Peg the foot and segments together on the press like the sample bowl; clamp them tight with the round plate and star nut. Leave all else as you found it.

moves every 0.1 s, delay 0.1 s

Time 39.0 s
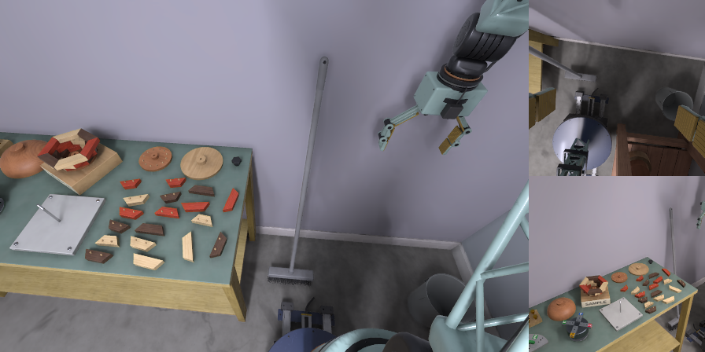C551 R617639391500600500600500491176e589461325

hold
B500500504
B499500513
B498500526
B498500539
B498500551
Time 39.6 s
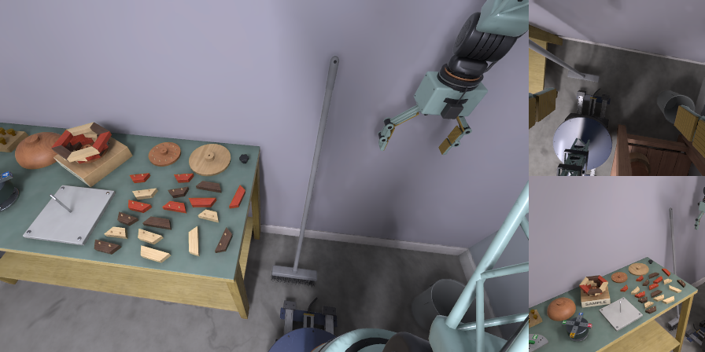C551 R617639391500600500600500491176e591461324

B497500560
B496500566
B496501571
B496501574
B496501574
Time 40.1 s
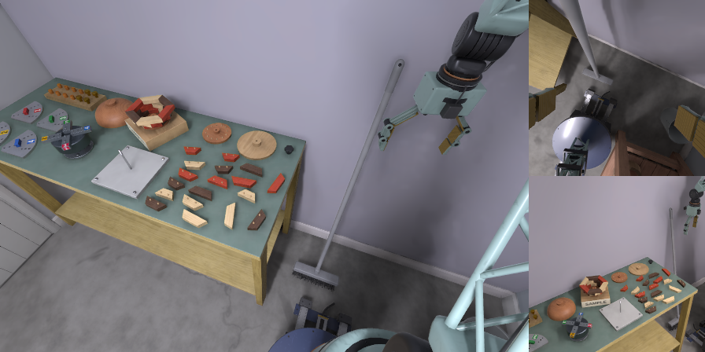C551 R617639391501600499600499491176e589461325

B496502571
B496502566
B497501558
B498501549
B498501539
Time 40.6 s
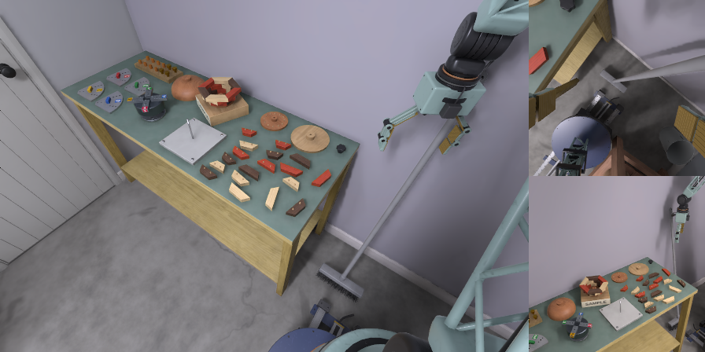C551 R617639391501600499600499491176e591461325

B499501527
B500501513
B500499507
B502498514
B505497528
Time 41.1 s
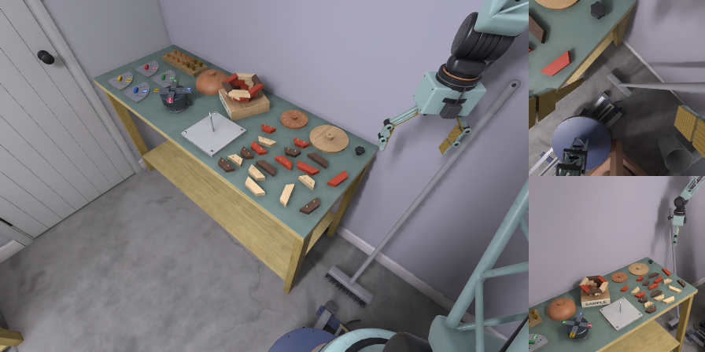C551 R617639391500600500600500491176e589461325

B508494542
B510492553
B511491562
B511490568
B511488571
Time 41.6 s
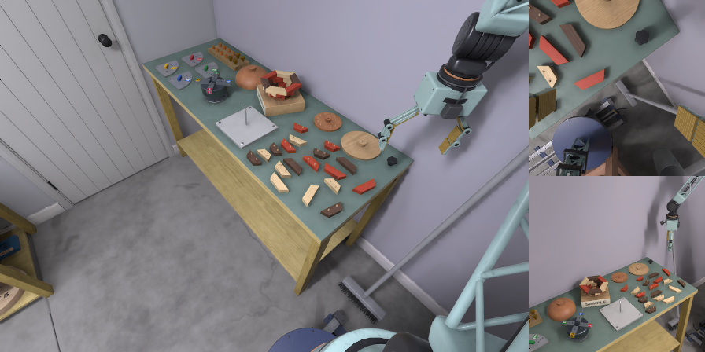C551 R617639391500600500600500491176e591461323

B510488572
B510488569
B508488563
B506489555
B505492545
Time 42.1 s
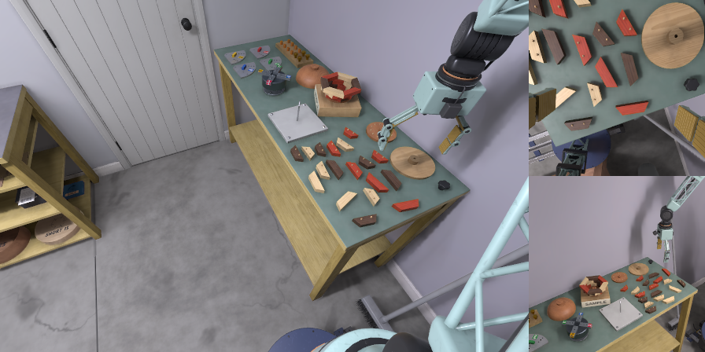C551 R617639391501600499600499491176e590461324

B504494532
B502496519
hold
hold
hold
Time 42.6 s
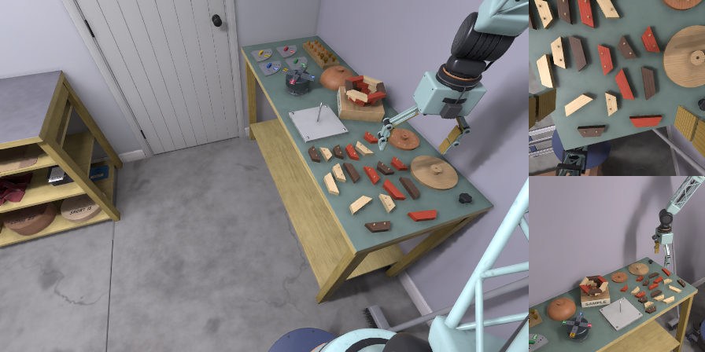C551 R617639391501600500600499491176e589461325

hold
hold
R501500502500500500460
R503500506500500500460
R508500514500500500460
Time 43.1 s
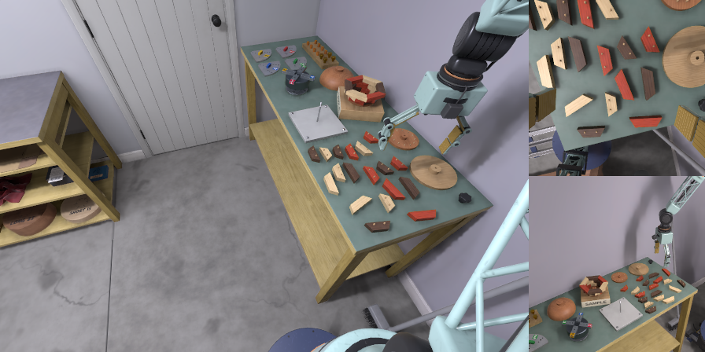C551 R617639391500600500600500491175e589461325

R513500523500500500460
R519501532500500500460
R522501537500500500460
R523501540501500500460
R523500540501500499460
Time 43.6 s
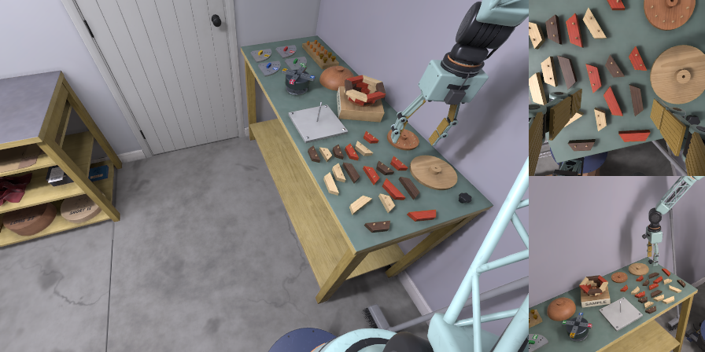C551 R626639407499600499600501491106e594468333

R523500540501500499460
R523501540502500499460
R523502540502500499466
R523505540
R524517540
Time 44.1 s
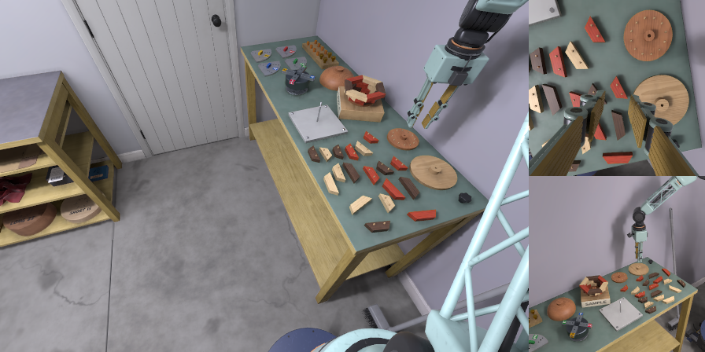C551 R640640432499600498600501491036e603483348

R524530540
R523541541
R522548539
R519548534
R516545527
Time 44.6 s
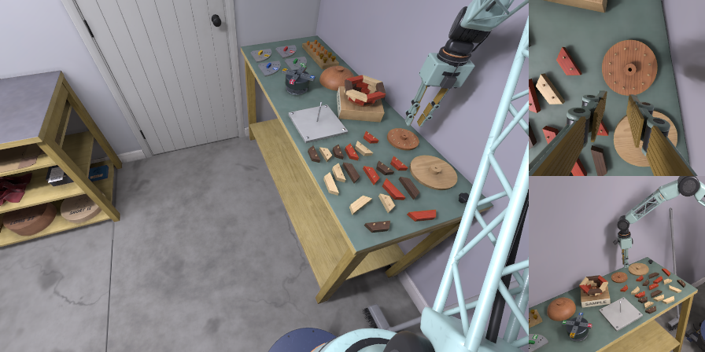C551 R652661452499600497600501491036e612511366

R510531517
R505518509
hold
hold
R499500500
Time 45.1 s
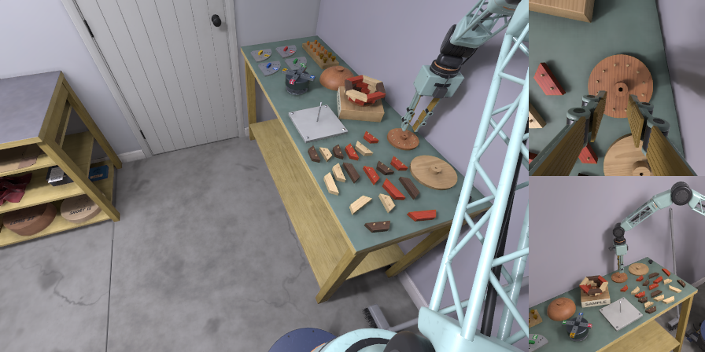C551 R655670457500600499600500491036e615519370

hold
R500501500
R502500502
R503501504
R503504506
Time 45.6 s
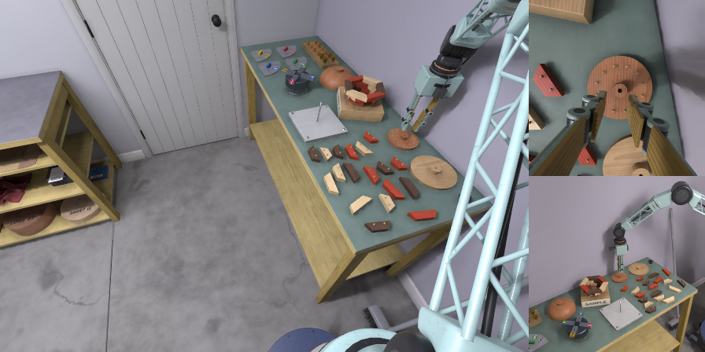C551 R656670458500600500600500491036e615519370

R503507506
R502512504
R501517501
R501520501
R500522500
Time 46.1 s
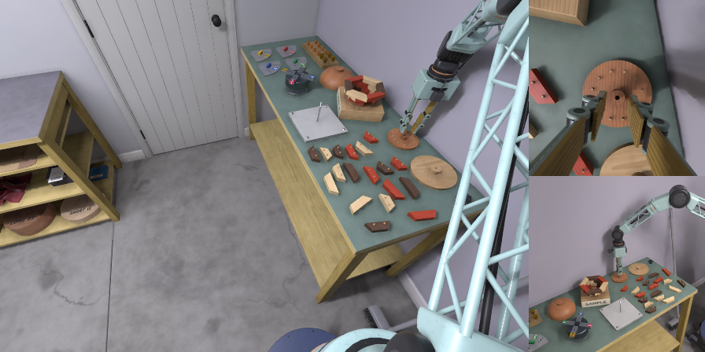C551 R657677460500600500600500491036e616524372

R500519500
R500514500
R500508500
R500505500501500500464
hold
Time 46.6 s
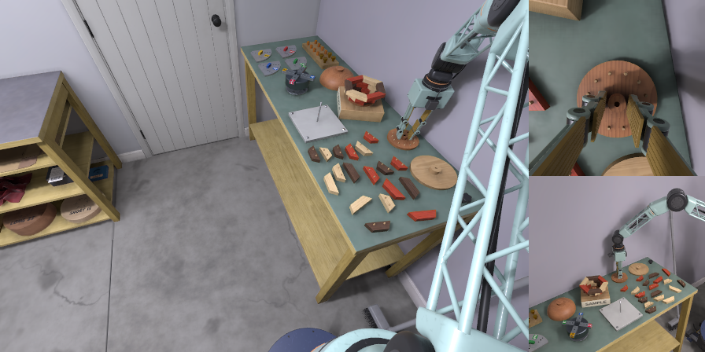C551 R657685460500600500600500491036e617529374

hold
hold
R500499500
R500496500
R500491500
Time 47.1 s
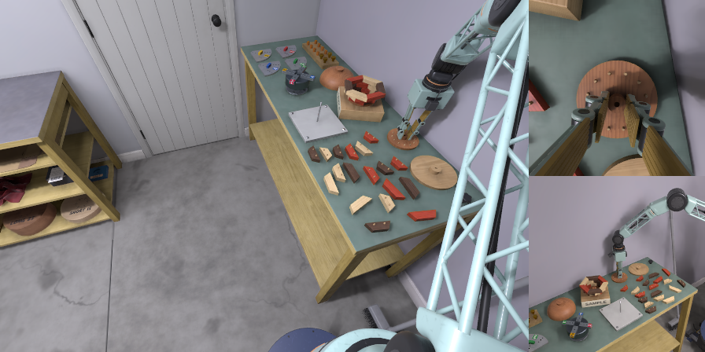C551 R657685460500600501600500491027e617529374

R499483500
R499475500
R495471501
R488471503
R474472508
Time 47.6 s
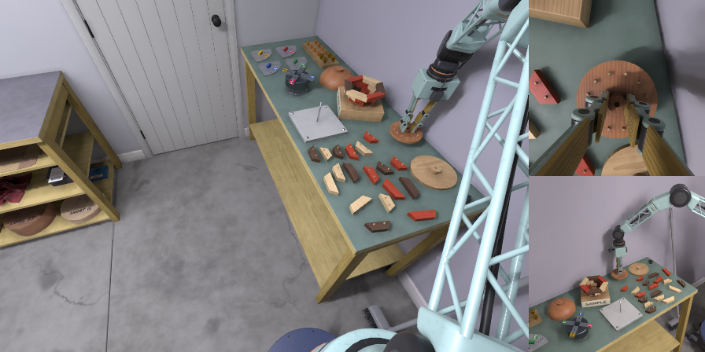C551 R655673460500600501600500491027e615522372

R462470512
R453471515
R448471516
R445472516499500501500
R445474516
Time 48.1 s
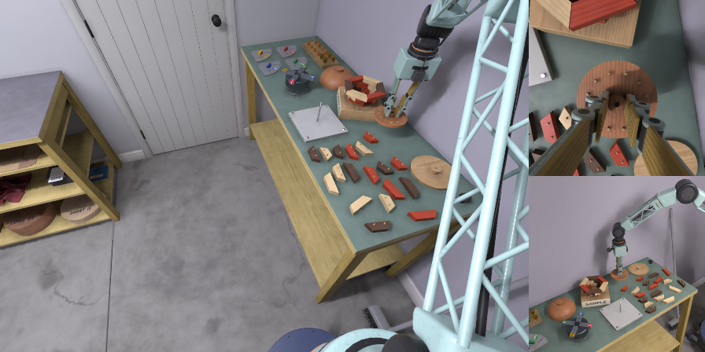C551 R628656468501600501600499491027e597510372

R446482517
R447489517
R446495517
R445498516
R446500516
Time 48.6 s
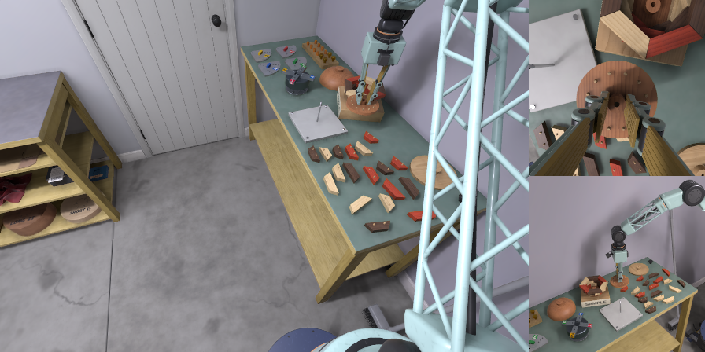C551 R601650477501600500600499491027e582509375

R446500516
R446500517
R448501516
R455500514
R464499511
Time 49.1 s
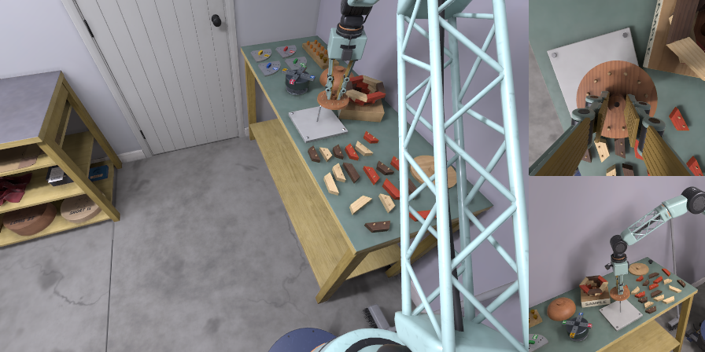C551 R570650486501600499600499491027e562514381

R478499506
R490500503
R497500501
hold
hold
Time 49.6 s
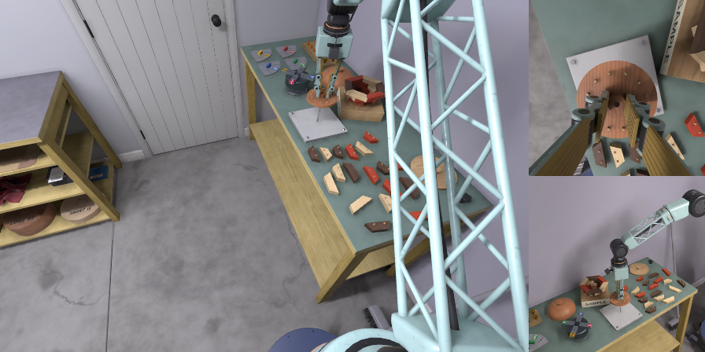C551 R563650488500600500600500491027e559515381

hold
R500501500
R500502500
R500504500
R501507500
R501511500
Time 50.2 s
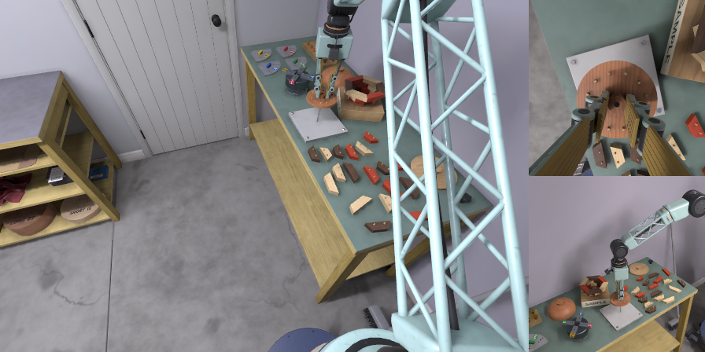C551 R563651488500600500600500491027e559516382

R500513500
R500513499
R500513499501500500500
R501511499
R501508500
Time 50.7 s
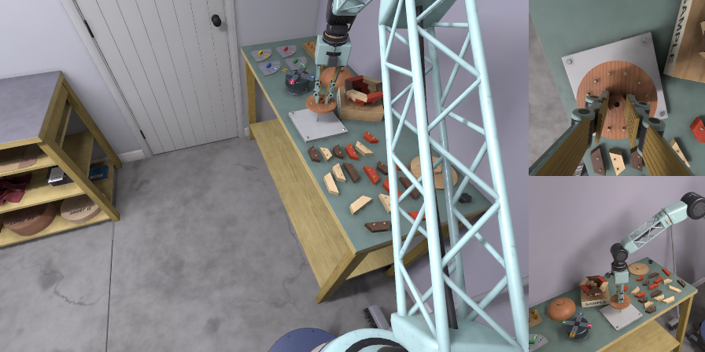C551 R563658488500600500600500491027e559518383

R500505500
hold
hold
R500500500
hold
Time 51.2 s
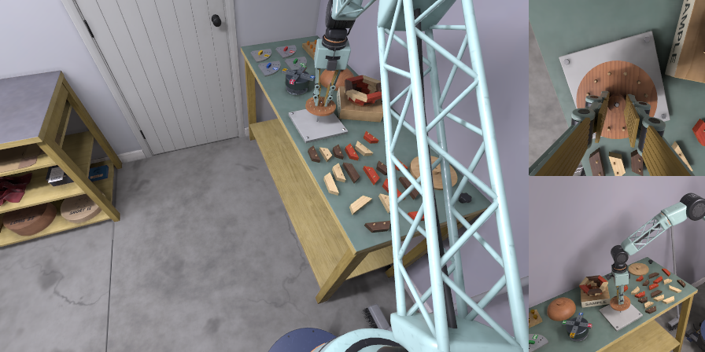C551 R563661488500600501600500491027e559519384

hold
R500502500
R500506500
R500515500
R500524500
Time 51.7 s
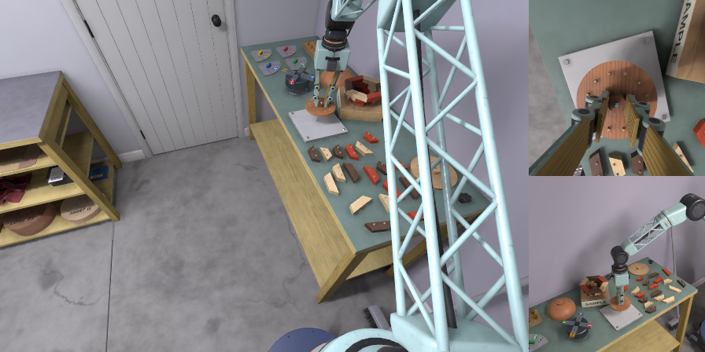C551 R563662488500600500600500491027e560520384

R500531500
R500532500
R500527500
R500519500
R500511500
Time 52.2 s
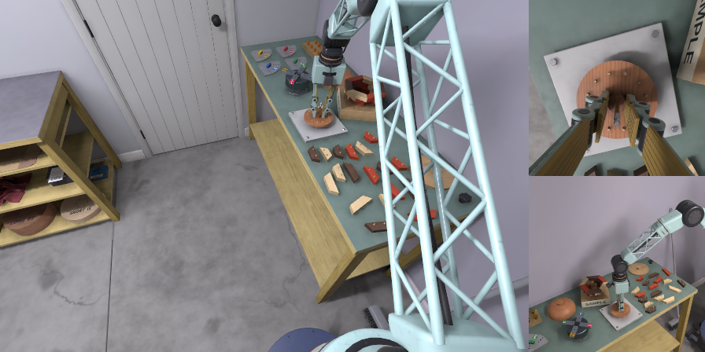C551 R563678488500600500600500491027e560529388

R500505500
R500501500
R500501500
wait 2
R500501500500500500510
R500501500500500500507
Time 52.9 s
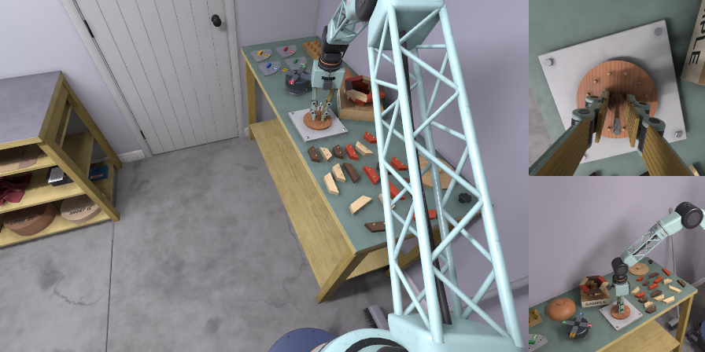C551 R563681488500600501600500491027e560531389

hold
hold
R500496500
R500491500
R500479500
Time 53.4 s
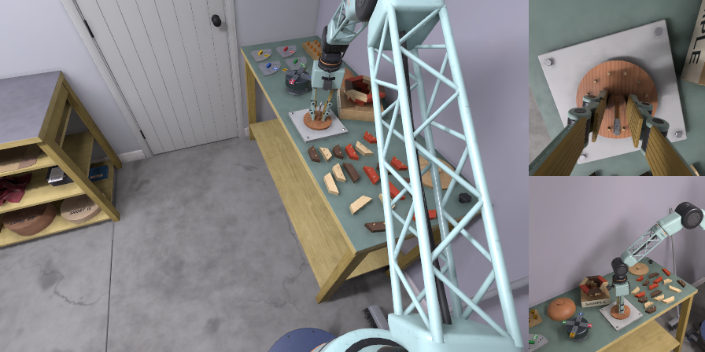C551 R563681488500600501600500491034e560531389

R500464500
R500454499
R501450497
R503452491499499500500
R506453481499498500500
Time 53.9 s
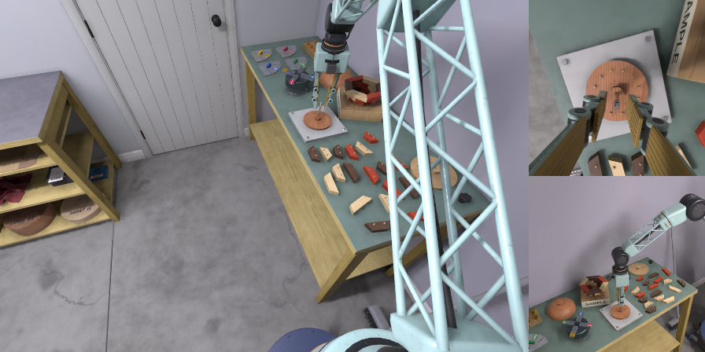C551 R564658487500600501600500491034e560515381

R510461469499496500500
R514477457498495500500
R517493449498494500500
R518503445498494500500
R517515445498494500500
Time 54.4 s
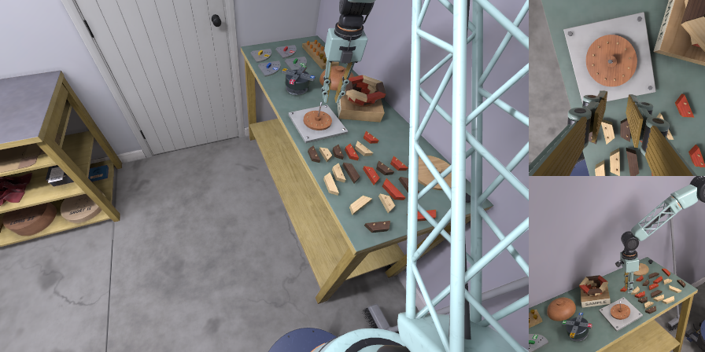C551 R570645469500600502600500499034e563496368

R517532447498494500500
R515544454497494500500
R512547464497496500500
R508548477498498499500
R503547488
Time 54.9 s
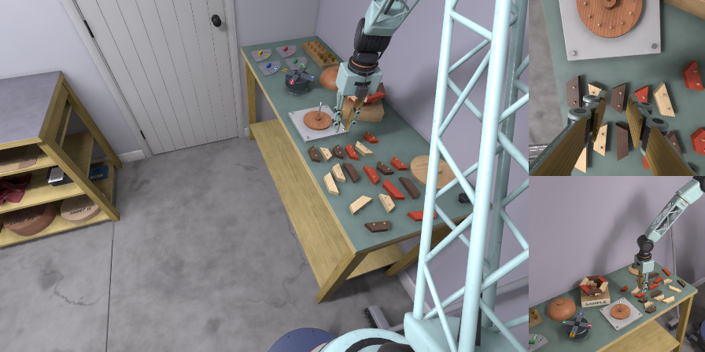C551 R578662442499600501600500509034e569490363

R500537496499499500500
R500523499
R501509500
hold
hold
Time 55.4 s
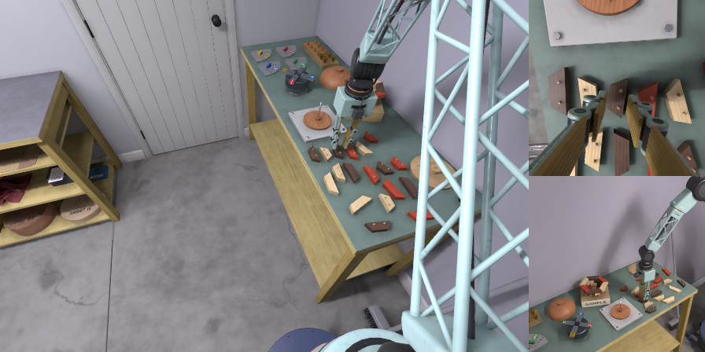C551 R579679439500600500599500511034e571499370

hold
hold
R499502499
R499504499500501499500
R500509500
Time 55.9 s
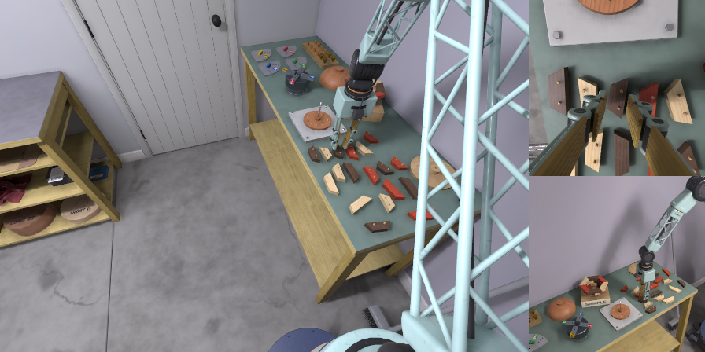C551 R579680439500600500599500510034e570499370

R500513500
R500516501
R500515500
R500511500
R500505500500500500486
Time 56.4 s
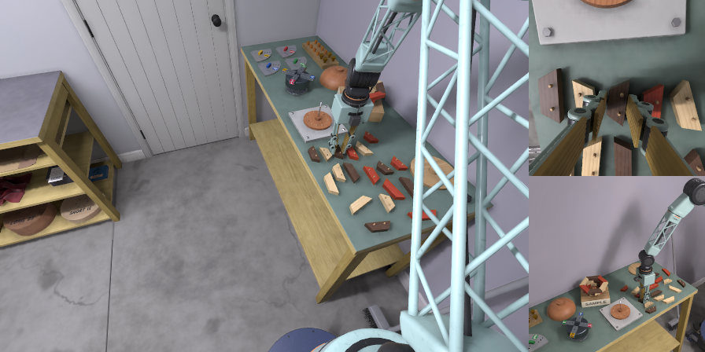C551 R579687439500600500600500510034e570504373

R500501500
hold
hold
hold
hold
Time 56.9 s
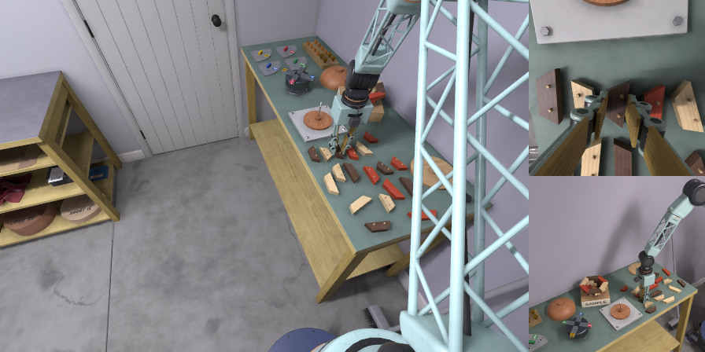C551 R579687439500600500600499510029e571505374

R500499500
R500494500
R500486500
R500471501
R500458505
R499451515
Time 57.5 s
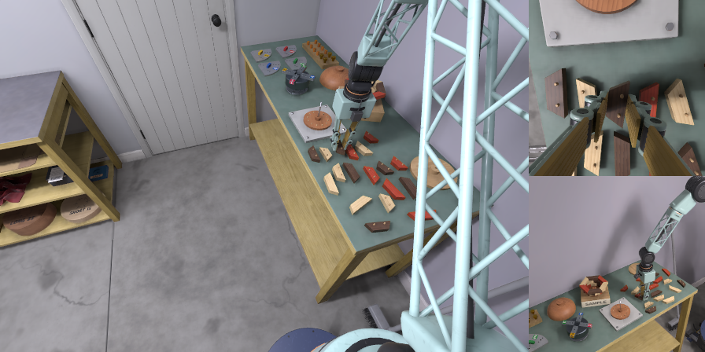C551 R579678439501600501600499510029e570500371

R498453527499501501500
R498462543499502500500
R499473554499503500500
R498488560500503500500
R498500561501503500500
